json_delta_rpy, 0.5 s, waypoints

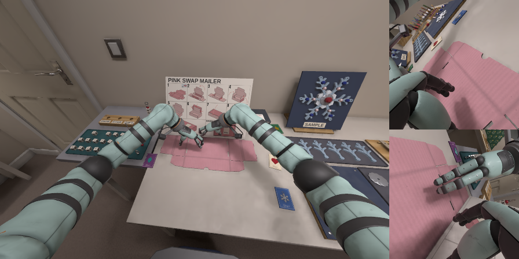R 635 -17 50, 33 3 -94, -9 100 0, 81, tips 13 -10 103, 18 86 105, 4 90 105. L 561 76 44, 3 0 -100, 1 100 0, 81, tips 12 10 103, 18 -88 105, 3 -89 105. Base. Camera 182 9 534, 70 8 -71, 10 -99 -2

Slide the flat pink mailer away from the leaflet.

{"right": {"position": {"x": 16.5, "y": 17.8, "z": -19.5}, "rotation": {"roll": 0.0, "pitch": -0.4, "yaw": 0.0}, "thumb": {"thumb_x": 0.1, "thumb_y": 0.2, "thumb_z": 0.3}, "index": {"index_x": 0.2, "index_y": 3.8, "index_z": -1.5}, "middle": {"middle_x": 0.0, "middle_y": 0.2, "middle_z": 0.0}}, "left": {"position": {"x": -1.9, "y": -14.3, "z": -36.4}, "rotation": {"roll": -0.1, "pitch": -0.5, "yaw": -0.2}, "thumb": {"thumb_x": 0.1, "thumb_y": 0.1, "thumb_z": 0.0}, "index": {"index_x": 0.1, "index_y": -1.5, "index_z": -1.1}, "middle": {"middle_x": 0.1, "middle_y": 0.4, "middle_z": 0.3}}, "base": {"forward": 0.1, "left": -0.1, "turn_left": 0.0}}
